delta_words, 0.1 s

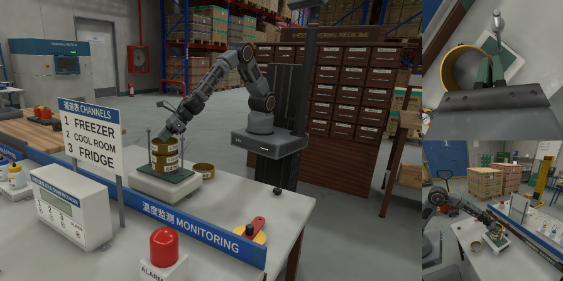R -191 333 1051, -67 73 -17, -25 0 97, 7. Base. Camera 546, 1 31 95, 100 -3 0

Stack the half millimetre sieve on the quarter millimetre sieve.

R right 1 down 6 tipaway 0 close 7 B500500500
